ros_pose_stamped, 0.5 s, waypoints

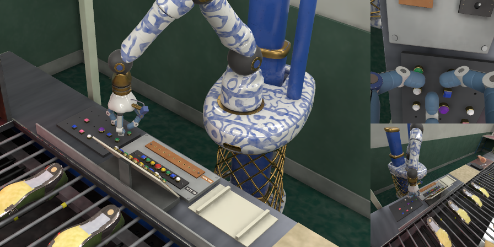R 334 -299 31, -1 -1 -100, 75 -66 0, 22, tips 0 -19 133, 17 9 133, -16 9 132. Base. Camera 1563 471 1068, -75 -34 -57, -42 91 2
pose: {position: {x: 0.3338, y: -0.2991, z: 0.0309}, orientation: {x: 0.912, y: 0.411, z: -0.009, w: 0.004}}
gripper: {position: 0.0218}
thumb: {thumb_x: 0.0000, thumb_y: -0.0188, thumb_z: 0.1328}
index: {index_x: 0.0169, index_y: 0.0092, index_z: 0.1327}
middle: {middle_x: -0.0163, middle_y: 0.0090, middle_z: 0.1322}
base: {forward: 0.0000, left: 0.0000, turn_left: 0.000}

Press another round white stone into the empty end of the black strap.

pose: {position: {x: 0.2882, y: -0.3670, z: 0.0303}, orientation: {x: 0.903, y: 0.430, z: -0.018, w: 0.016}}
gripper: {position: 0.0219}
thumb: {thumb_x: 0.0000, thumb_y: -0.0184, thumb_z: 0.1327}
index: {index_x: 0.0170, index_y: 0.0094, index_z: 0.1327}
middle: {middle_x: -0.0163, middle_y: 0.0091, middle_z: 0.1321}
